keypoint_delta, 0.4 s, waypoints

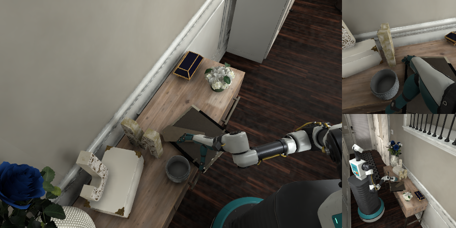R 25 920 347, -55 73 -40, -58 1 81, 96, tips 15 -28 114, 21 121 114, 4 122 115, -13 122 112, -29 118 91. Base. Camera 1798, -5 86 52, 100 6 0

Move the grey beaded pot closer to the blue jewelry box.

R456560469t500499500i500500500m500499500r500499500l500501501 B500500500
